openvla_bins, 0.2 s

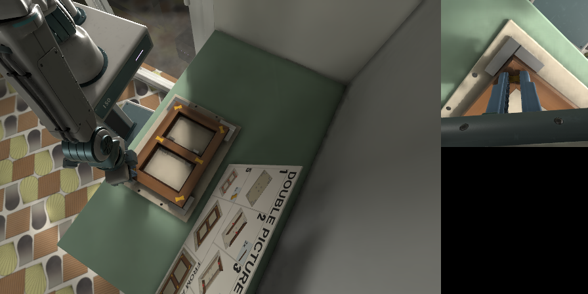R -258 67 652, 1 33 94, -27 -91 32, 13. Base. Camera 1522, -1 -33 -94

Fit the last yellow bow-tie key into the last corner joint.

129 126 123 128 128 128 30 128 128 128
